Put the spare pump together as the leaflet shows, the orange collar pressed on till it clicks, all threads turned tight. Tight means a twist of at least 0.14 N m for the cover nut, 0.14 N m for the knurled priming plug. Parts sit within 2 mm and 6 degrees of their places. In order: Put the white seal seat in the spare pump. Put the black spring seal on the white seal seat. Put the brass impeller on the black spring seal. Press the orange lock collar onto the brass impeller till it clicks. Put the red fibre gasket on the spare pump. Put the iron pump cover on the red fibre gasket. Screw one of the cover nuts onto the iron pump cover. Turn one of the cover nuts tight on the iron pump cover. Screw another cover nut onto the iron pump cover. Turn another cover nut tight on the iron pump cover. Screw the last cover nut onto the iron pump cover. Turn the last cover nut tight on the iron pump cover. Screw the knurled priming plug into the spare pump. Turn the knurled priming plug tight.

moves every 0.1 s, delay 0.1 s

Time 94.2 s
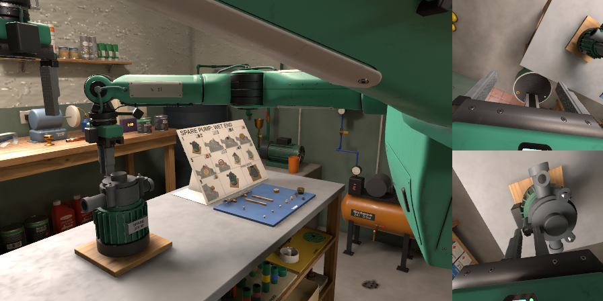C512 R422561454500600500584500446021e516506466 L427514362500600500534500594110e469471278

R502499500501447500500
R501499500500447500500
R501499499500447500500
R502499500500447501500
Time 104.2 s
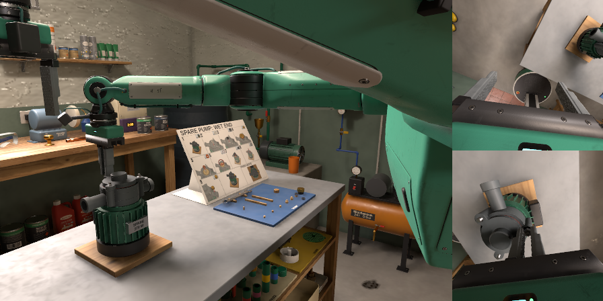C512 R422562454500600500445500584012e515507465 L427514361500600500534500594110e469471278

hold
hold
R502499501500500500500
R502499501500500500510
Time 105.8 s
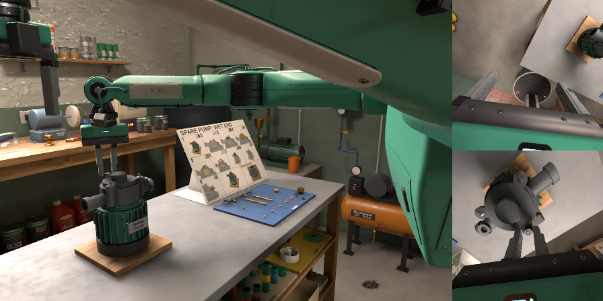C512 R422562454500600500421500439021e516507466 L427514362500600500534500594110e469471278

R501499500500447500500
R502499500501447501500
R502499500501447501500
R502499500500447500500
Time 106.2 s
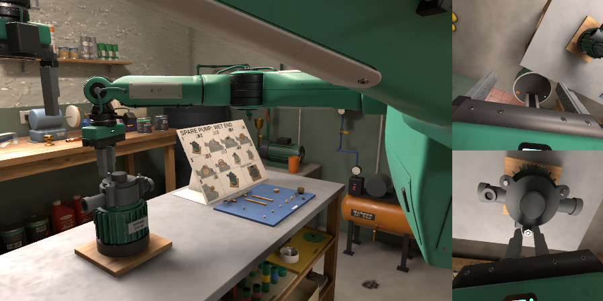C512 R422562454500600501489501401021e516506466 L427514362500600500534500594110e469471278

R502499500500447500500
R502499499500447501500
R502499500501447501500
R502498500501447500500
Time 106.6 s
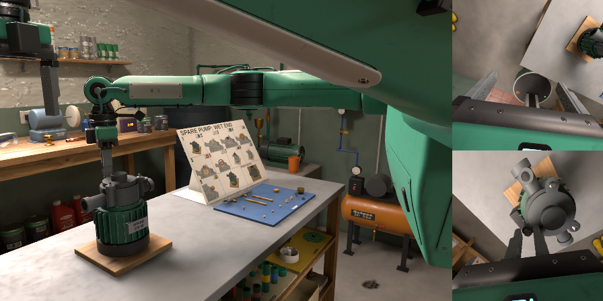C512 R422562454500600501571501430021e516506466 L427514362500600500534500594110e469471278

R502498500500446500500
R502499500500447500500
R502500500501448501500
R501499500501448501500
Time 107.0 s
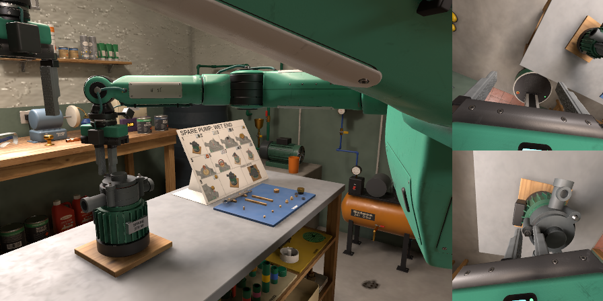C512 R422562454500600500600500493021e516506466 L427514362500600500534500594110e469471278

R502499500500447500500
R502499500500446500500
R502499500501448500500
R502499500501452500500
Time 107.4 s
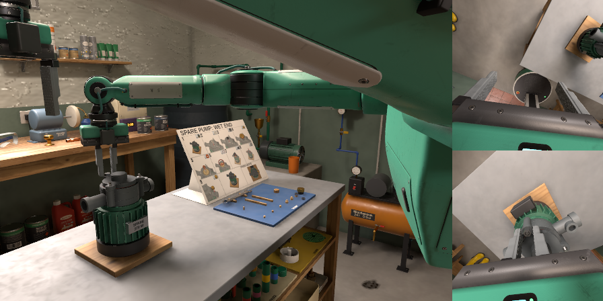C512 R422562454500600500574500567021e516506466 L427514362500600500534500594110e469471278

R502499499500470500500
R502499500500489500479
R502499500500500500500
R502499501500507500500
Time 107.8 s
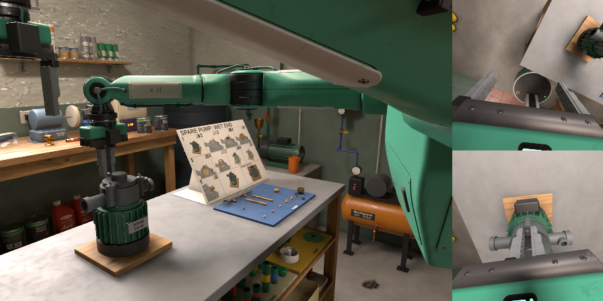C512 R422562454500600500554500584012e515506465 L427514361500600500534500594110e469471278

R502499501500523500500
R502499501500540500500
R502499501500550500500
R502499501499552500500
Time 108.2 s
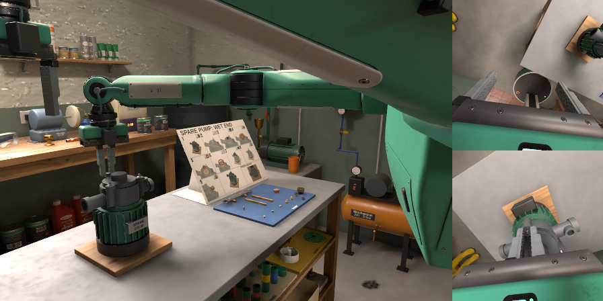C512 R422562454500600500589500546012e515506465 L427514361500600500534500594110e469471278

R502499501499553500500
R502499501499553500500
R502499501500554500500
R502499501500553500500
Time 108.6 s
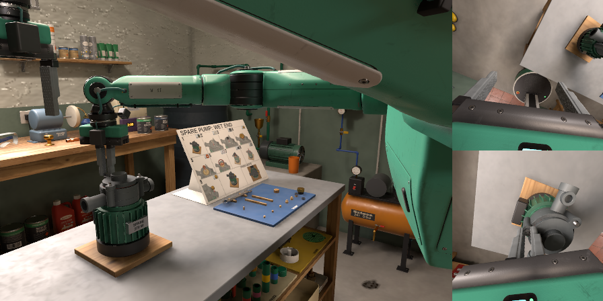C512 R422562454500600500595500468012e515506466 L427514361500600500534500594110e469471278

R502499501499553500500
R502499501499553500500
R502499501499553499500
R502499501499553499500
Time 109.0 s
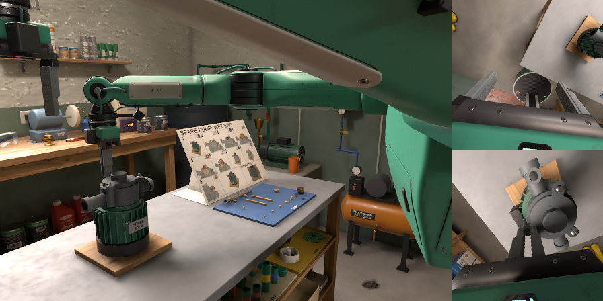C512 R422562454500600500543500410012e515507465 L427514361500600500534500594110e469471278

R502499501500553500500
R502499501500553500500
R502499501499553500500
R502499501499554500500
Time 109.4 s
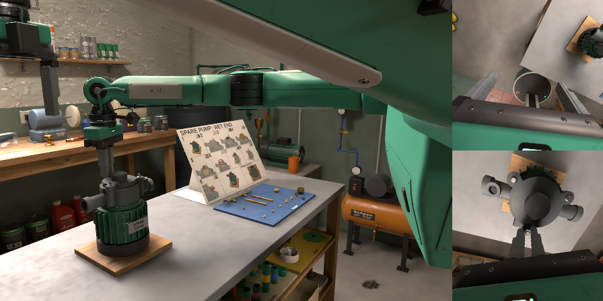C512 R422562454500600500464500407012e516507466 L427514361500600500534500594110e469471278

R502499501499553500500
R502499500499553499500
R502499500499554499500
R502499500499553500500
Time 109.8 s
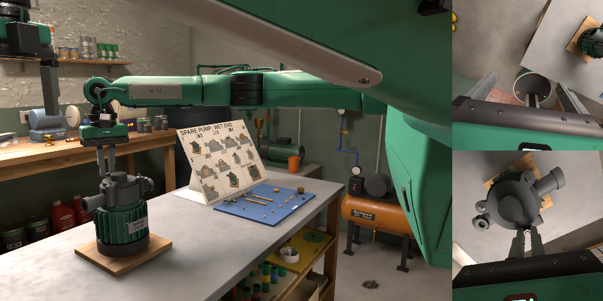C512 R422562454500600500408500462012e515507465 L427514362500600500534500594110e469471278

R502499501500553500500
R502499501500554500500
R502499500499553500500
R502499500499553500500
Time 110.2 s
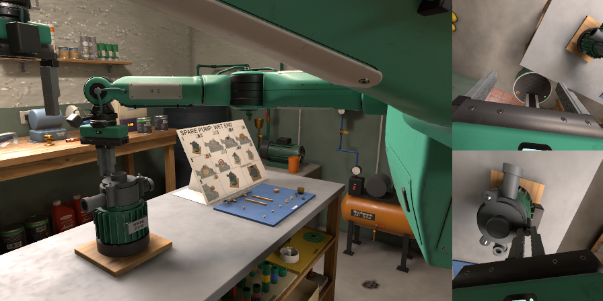C512 R422562454500600501409499541012e516507466 L427514361500600500534500594110e469471278

R502499500499552500500
R502499500499550499500
R502499501499531499500
hold
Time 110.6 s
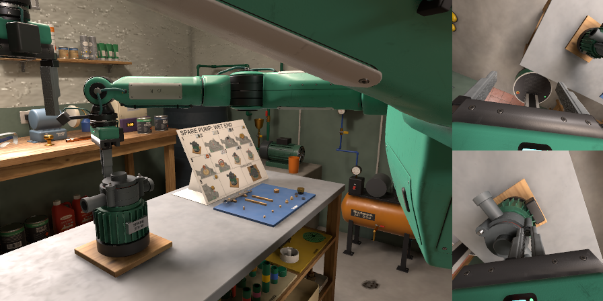C512 R422562454500600500453500588012e515507465 L427514361500600500534500594110e469471278

R502498501500501500500
hold
R502498500500500500510
R502498500500498500509
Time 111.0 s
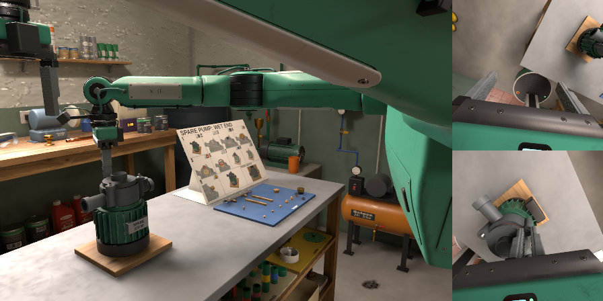C512 R422562454500600500454500589022e515507465 L427514362500600500534500594110e469471278

R502499500500493500500
R502500500500477501500
R502499500501460501500
R502499500501450500500
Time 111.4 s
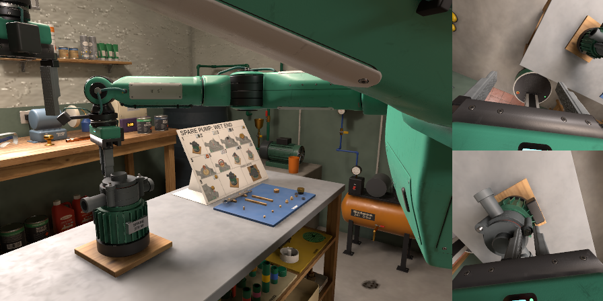C512 R422562454500600500427499568021e516507466 L427514362500600500534500594110e469471278

R501499499500448500500
R501499499500447501500
R502499500501447501500
R502499501501447500500
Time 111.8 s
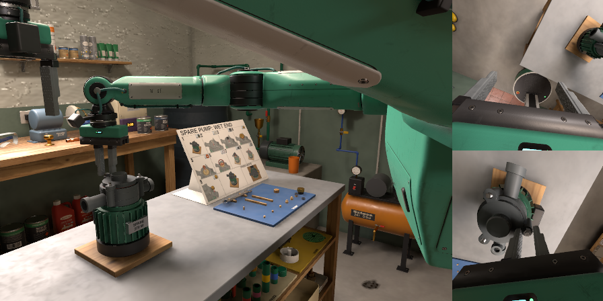C512 R422562454500600500400500495021e516507466 L427514362500600500534500594110e469471278

R502498500501447500500
R502498499500447501500
R502499500500447501500
R502499500500447500500
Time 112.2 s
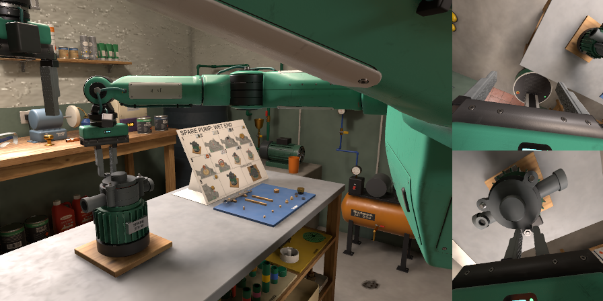C512 R422562454500600500434500425021e516507466 L427514362500600500534500594110e469471278

R502499500501447500500
R501499500501447501500
R502499500500446501500
R502499500500447500500
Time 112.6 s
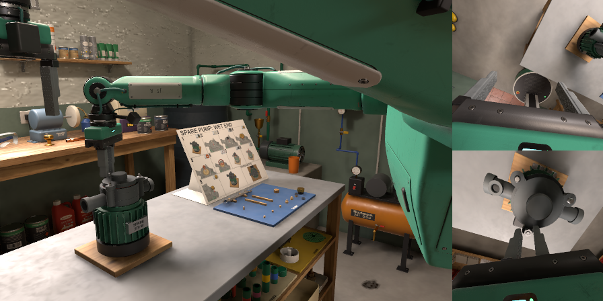C512 R422562454500600500509500400021e516507466 L427514362500600500534500594110e469471278

R502499500500447500500
R502499499500447501500
R502498500501447501500
R502499500501447500500
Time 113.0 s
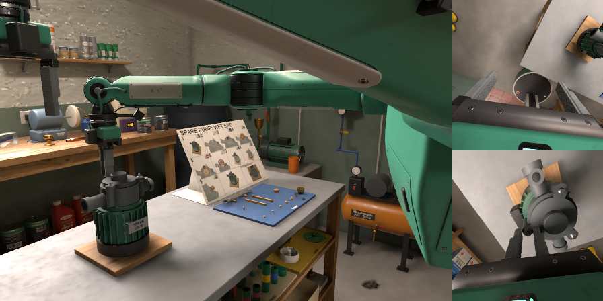C512 R422562454500600500578501437021e516506466 L427514362500600500534500594110e469471278

R502499500500447500500
R502499500500447500500
R502499500501447501500
R502499500501447501500
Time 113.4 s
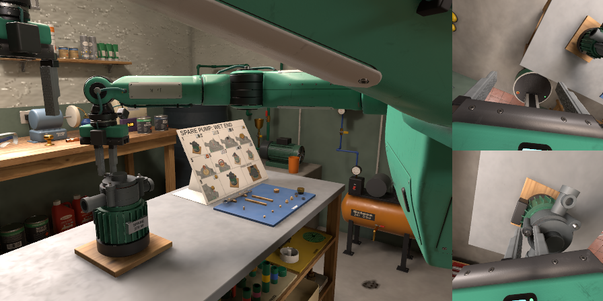C512 R422562454500600500599500513021e516506466 L427514362500600500534500594110e469471278

R502499500500447500500
R501499500500447500500
R501499500501451500500
R502499500501469500500
